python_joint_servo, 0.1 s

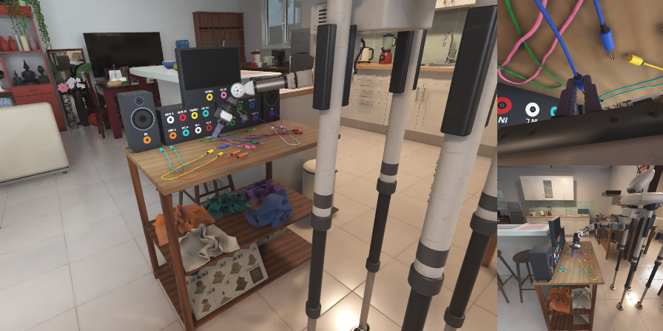R joints 51 84 -99 104 87 -52 -11, 783 116 852, 25 46 -85, -89 46 -1, 13. Torso joints 654. Base. Camera -313 671 1209, 77 -51 -39, -57 -82 -5
arm.servo_j([0.894, 1.462, -1.724, 1.822, 1.519, -0.903, -0.185])
arm.gripper.move(0.013)
torso.move(0.654)
base.move(0.000, 0.000, 0.000)

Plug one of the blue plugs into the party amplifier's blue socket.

arm.servo_j([0.972, 1.511, -1.709, 1.869, 1.489, -0.904, -0.041])
arm.gripper.move(0.000)
torso.move(0.655)
